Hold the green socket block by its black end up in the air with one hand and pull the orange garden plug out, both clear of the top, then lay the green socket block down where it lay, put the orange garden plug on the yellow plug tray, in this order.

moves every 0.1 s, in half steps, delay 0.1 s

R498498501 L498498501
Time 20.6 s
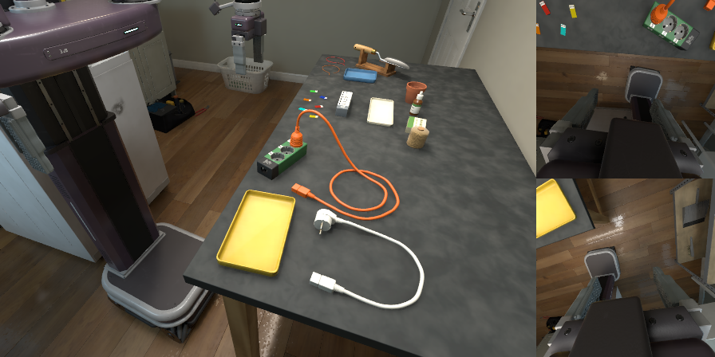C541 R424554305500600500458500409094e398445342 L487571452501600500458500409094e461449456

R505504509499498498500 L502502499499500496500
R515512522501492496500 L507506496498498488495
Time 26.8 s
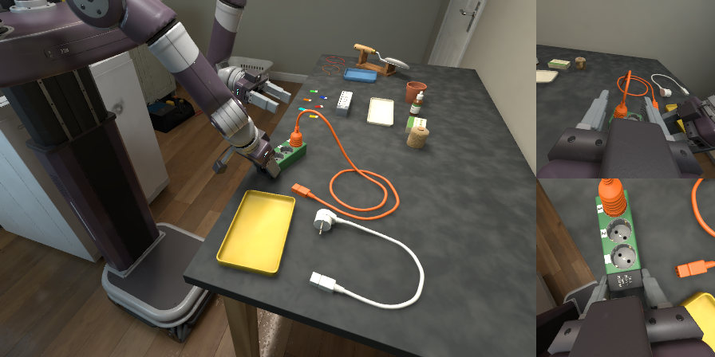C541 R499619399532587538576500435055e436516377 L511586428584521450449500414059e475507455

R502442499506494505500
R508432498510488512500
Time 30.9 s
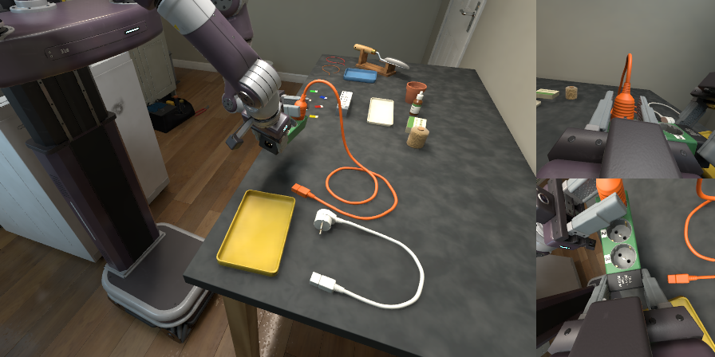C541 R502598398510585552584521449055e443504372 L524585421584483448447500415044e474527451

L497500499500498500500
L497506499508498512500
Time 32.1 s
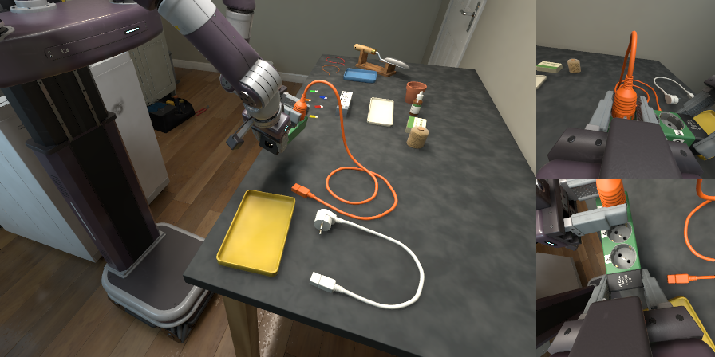C541 R502598398510585552584521449055e443504372 L524590420583520449448500415042e477510450

L497498499499500498464
hold
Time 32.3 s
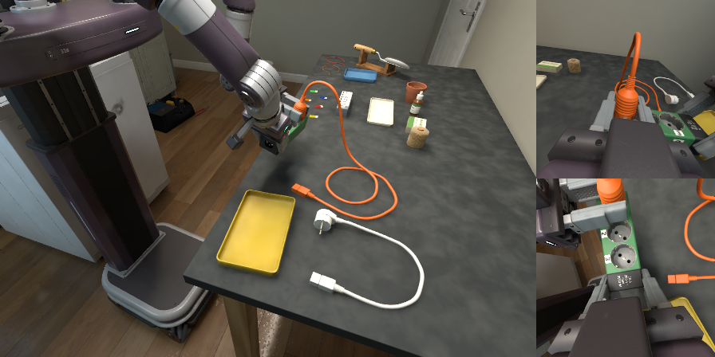C541 R502598398510585552584521449055e443504372 L524590421583520449448500415036e477510450

hold
L496492499496500493500
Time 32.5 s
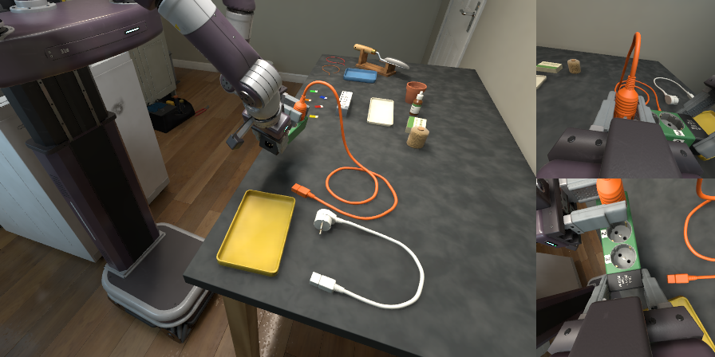C541 R502598398511585552584521449055e443504372 L524590421584520449448500415036e477510450

L496486499491500484500
L497484499487500479500
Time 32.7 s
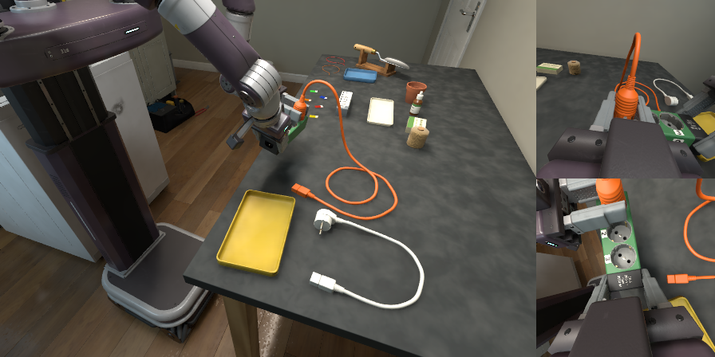C541 R502598398511585552584520449055e443504372 L524590421584516449448500415036e477511450

L497482499485502473500
L496480499482502470500
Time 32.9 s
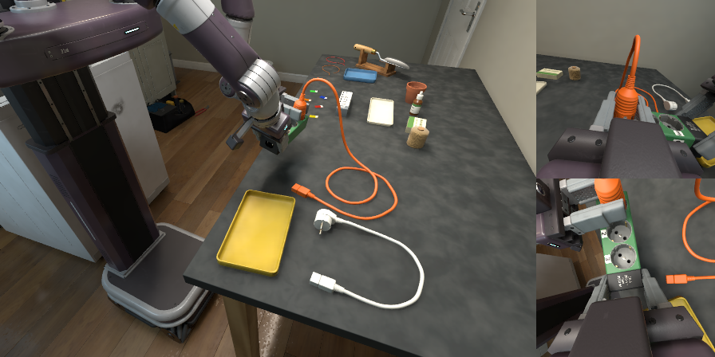C541 R502598398512585552584519449055e443504372 L524588421585508448448500415036e476514450

L496482499482500470500
L496486501486500475500
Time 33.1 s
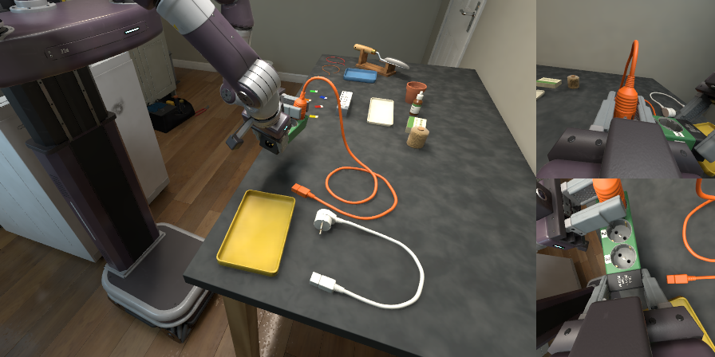C541 R502598398511584552584520449055e443504372 L524587421585495448447500415036e475520451

L496488501488500481500
L496484499493500490500
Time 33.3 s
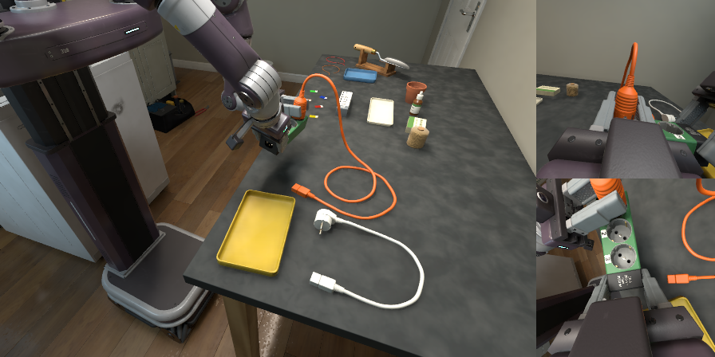C541 R502598398511585552584521449055e443504372 L524586421584486448447500415036e474525451

L497478499
L501470496499500498500
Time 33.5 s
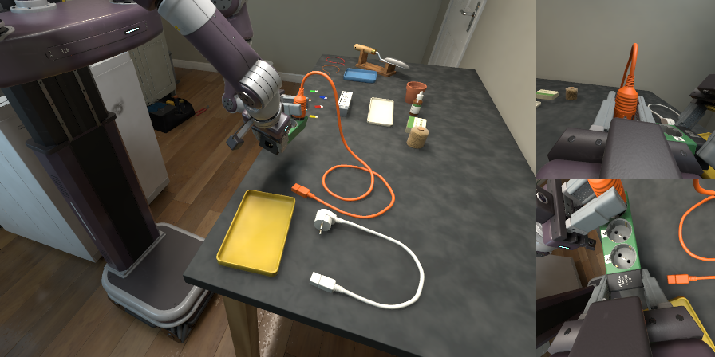C541 R502598398511585552584521449055e443504372 L524584421584482448447500415036e474526451

L503464495
L503466495
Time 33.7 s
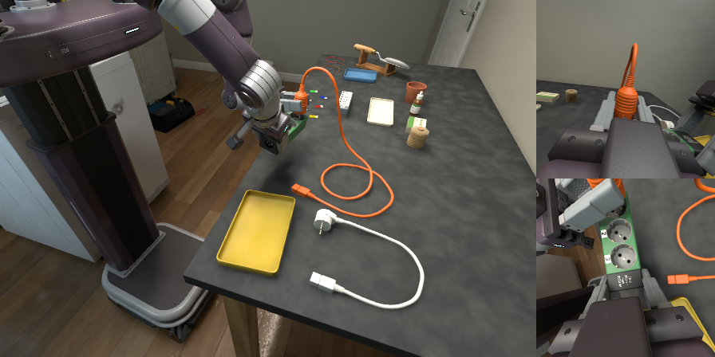C541 R502598398511585552584521449055e443504372 L524581420584482448448500415036e474524450

L503472497
L501482497
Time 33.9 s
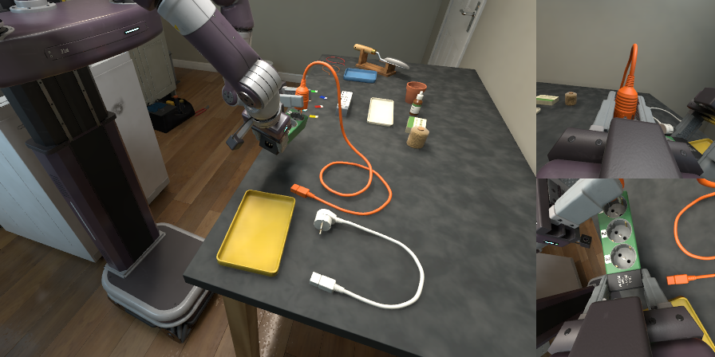C541 R502598398511585552584521449055e443504372 L525578420584482448448500415036e475520450

hold
hold
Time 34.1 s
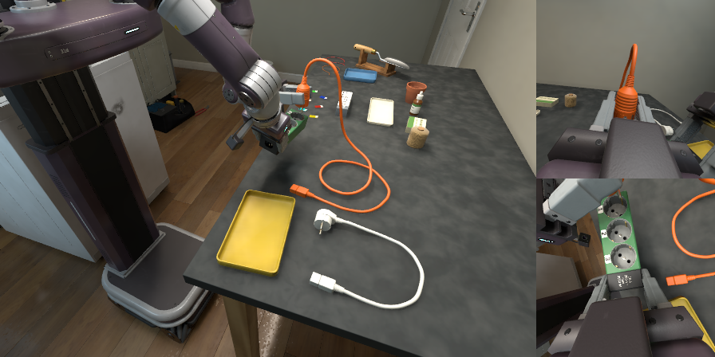C541 R502598398511585552584521449055e443504372 L525576420584482448447500415036e475519450

hold
R497498499
R496508501499504496500 L496498499504498505500
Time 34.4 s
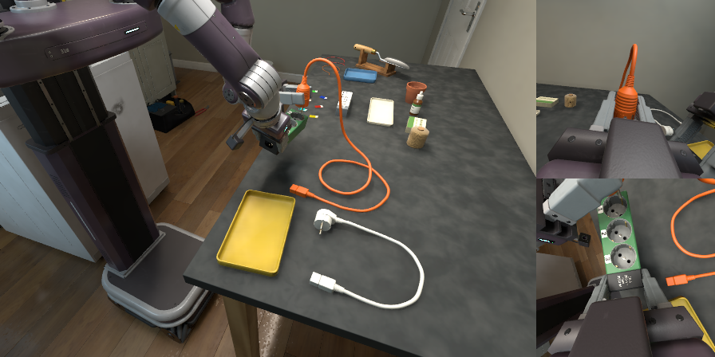C541 R502598398511585552584521449055e443504372 L525576420584482448447500415036e475519450

R492522502495508491500 L496500501505496511500
R489544504491514486500 L494502502510494520500
